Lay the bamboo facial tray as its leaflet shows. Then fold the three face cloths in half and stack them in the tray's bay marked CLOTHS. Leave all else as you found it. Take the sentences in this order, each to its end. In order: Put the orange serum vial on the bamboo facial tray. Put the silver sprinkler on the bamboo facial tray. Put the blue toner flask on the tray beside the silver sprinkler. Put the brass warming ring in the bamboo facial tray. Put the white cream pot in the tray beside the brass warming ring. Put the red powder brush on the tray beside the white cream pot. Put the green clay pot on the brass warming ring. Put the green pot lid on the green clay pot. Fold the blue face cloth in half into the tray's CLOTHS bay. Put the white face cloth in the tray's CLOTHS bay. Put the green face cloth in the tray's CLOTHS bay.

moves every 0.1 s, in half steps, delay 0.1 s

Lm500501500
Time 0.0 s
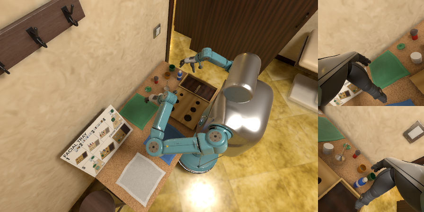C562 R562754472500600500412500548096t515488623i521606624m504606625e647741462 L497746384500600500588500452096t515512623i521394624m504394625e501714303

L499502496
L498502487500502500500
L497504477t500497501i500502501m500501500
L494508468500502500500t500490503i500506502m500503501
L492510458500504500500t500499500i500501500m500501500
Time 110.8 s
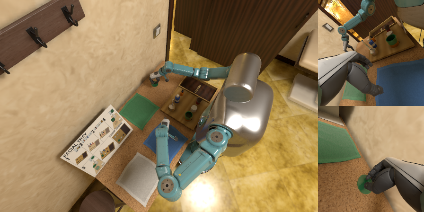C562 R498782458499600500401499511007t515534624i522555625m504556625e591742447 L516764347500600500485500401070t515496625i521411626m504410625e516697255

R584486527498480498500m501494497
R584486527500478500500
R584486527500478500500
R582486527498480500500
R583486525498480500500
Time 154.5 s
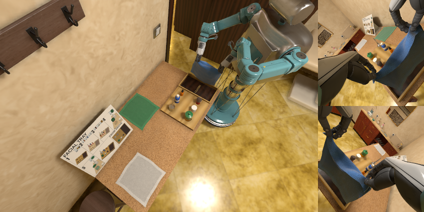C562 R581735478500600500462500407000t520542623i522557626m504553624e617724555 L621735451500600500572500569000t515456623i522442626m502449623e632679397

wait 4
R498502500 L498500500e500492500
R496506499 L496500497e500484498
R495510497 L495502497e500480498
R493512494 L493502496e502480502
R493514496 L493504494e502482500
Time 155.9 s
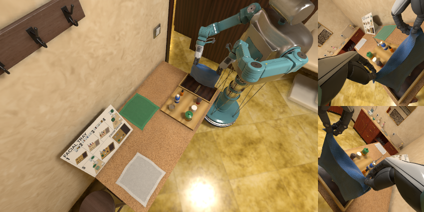C562 R578743477500600500462500407000t520542623i522557626m504553624e619727554 L619740450500600500572500569000t515456623i522442626m502449623e632674398

R500530500 L500530500
R498530498 L498532498
R495528493 L495530493
R494526489 L492526490
R493526486 L493526486
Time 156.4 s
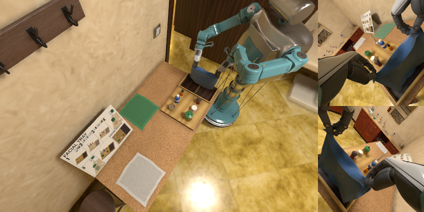C562 R577751476500600500462500407000t520542623i522557626m504553624e621729554 L618748448500600500572500569000t515456623i522442626m502449623e632678397

R491526486 L491524486
R489524485 L489524483
R489522483 L489524483
R488522481 L489522483
R487522483 L488522481
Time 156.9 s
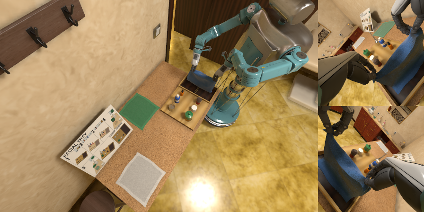C562 R574758471500600500462500407000t520542623i522557626m504553624e622730550 L615755444500600500572500569000t515456623i522442626m502449623e634681394

R487522483 L488522481
R490522482 L490522482
R490522482 L489522483e504504491
R488522481 L487522483
R487522483 L487520483e507516485
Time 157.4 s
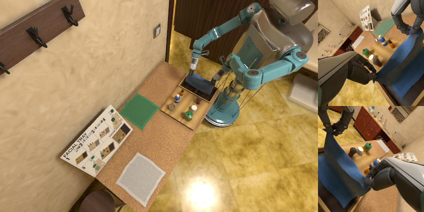C562 R571764466500600500462500407000t520542623i522557626m504553624e621731544 L611761439500600500572500569000t515456623i522442626m502449623e635683391

R489522483 L490522482
R490522482 L488522481
R488520481 L487522483
R488522481 L489522483
R487522483 L490522482
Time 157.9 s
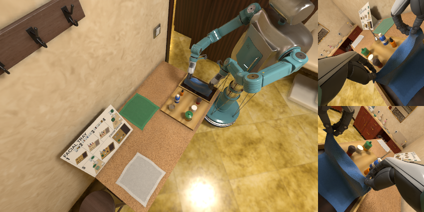C562 R568770462500600500462500407000t520542623i522557626m504553624e620731539 L608767435500600500572500569000t515456623i522442626m502449623e637687388

R491520484 L490520482
R493516486 L491518486
R492514488 L492514488
R491512492 L494510491
R495508495 L495508493
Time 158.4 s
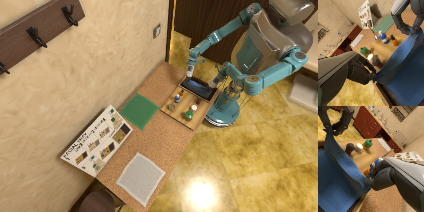C562 R566774458500600500462500407000t520542623i522557626m504553624e620730535 L606771431500600500572500569000t515456623i522442626m502449623e638689386

R497506493 L497506495
hold
hold
L500500500
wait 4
R502502502 L502502502
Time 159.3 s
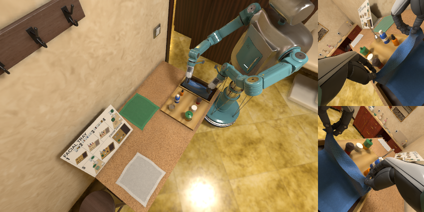C562 R565775457500600500462500407000t520542623i522557626m504553624e620730533 L606772430500600500572500569000t515456623i522442626m502449623e638689385

R503502505 L503504505
R503504507 L505506507
R504508509 L504508509
R506510511 L508510512
R508512512 L509512516
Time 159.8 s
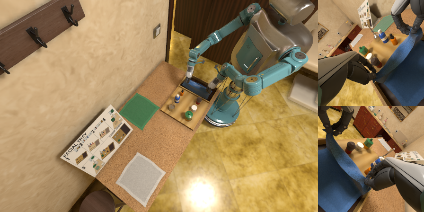C562 R566777459500600500462500407000t520542623i522557626m504553624e621731535 L607774432500600500572500570000t515456623i522442626m502449623e638691387

R509512514 L510514518
R511514517 L512516519
R510516518 L512518519e494512521
R511516517 L512518519
R511516517 L512518519
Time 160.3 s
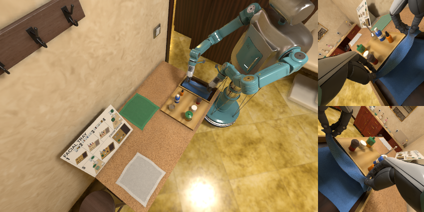C562 R569780464500600500462500407000t520542623i522557626m504553624e624734540 L610778437500600500572500569000t515456623i522442626m502449623e636695392

R511518517 L512520519e502530513
R509516516 L512520519e507536507
R511518517500498498500 L512518519e508536510
R509516514 L511518517e506530511
R510520512 L511522517e508530510
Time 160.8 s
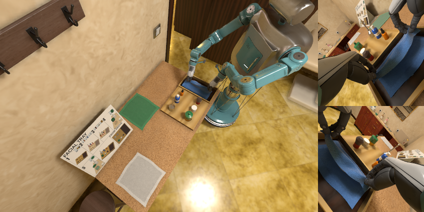C562 R572785468500600500463500407000t520542623i522557626m504553624e626736544 L613783442500600500572500569000t515456623i522442626m502449623e638703395

R508520512 L509524514e511534508
R506520511 L508526512e511530508
R506522509 L508526512
R507522507 L508526512
R505520507 L506524509
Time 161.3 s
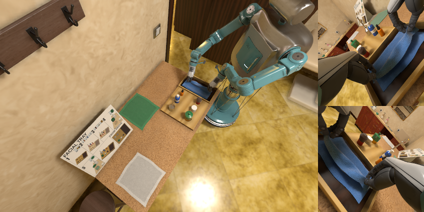C562 R574791471500600500463500407000t520542623i522557626m504553624e629738546 L615790446500600500572500569000t515456623i522442626m502449623e640711398

R503518505 L505522505e509524504
R504516503 L504518503e512524500
R502512502 L502514502e512522500
R500508502 L500510502
R502508500 L502510500
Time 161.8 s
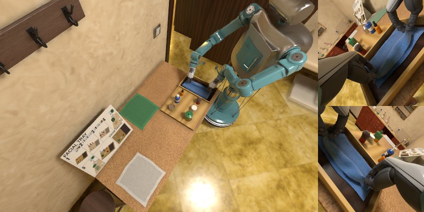C562 R574795472500600500463500407000t520542623i522557626m504553624e630739546 L616794447500600500572500570000t515456623i522442626m502449623e642716399

hold
hold
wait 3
R500502500500502500500 L500504500
R500504500500502502500 L500506500
R500508500 L500510500
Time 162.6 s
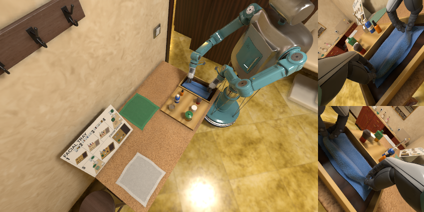C562 R574795472500600500462500407000t520542623i522557626m504553624e630739546 L616795447500600500572500569000t515456623i522442626m502449623e642717399

R500510502 L500512500
R500510500 L500512500
R500508500 L500512498500500500500
hold
hold
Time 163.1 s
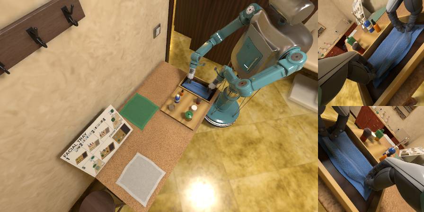C562 R574797472500600500462500407000t520542623i522557626m504553624e631739545 L616797447500600500572500569000t515456623i523442626m502449623e643718400

L502502500
hold
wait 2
R500502502500500498500t501534481
Rt499526487i498479490m500493496 L502502500t504476488i497521491m502506497
Rt496509497i499491497m500500499 Lt501493497i498509496m502499500
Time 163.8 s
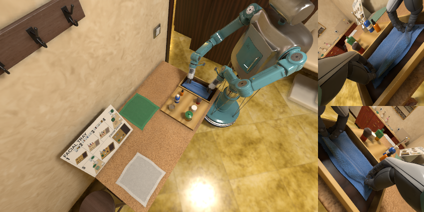C562 R574797472500600500462500407000t520542623i521557626m504553624e631739545 L616797447500600500572500569000t515456623i523442626m503449623e643718400

R502500502t495495500i500500499m500505501 Lt500507501i498500499m501494501
Rt495494501 L502502502t499508502m501494502
R503502505t495490501i500503500m500507501 L504502503t499513502i498497500m501490502
Rt496492501i500503500 Lt499510502i499498500
R504502503t498491500i500507500m500506500 L502502502t499513501i499494500m501489501
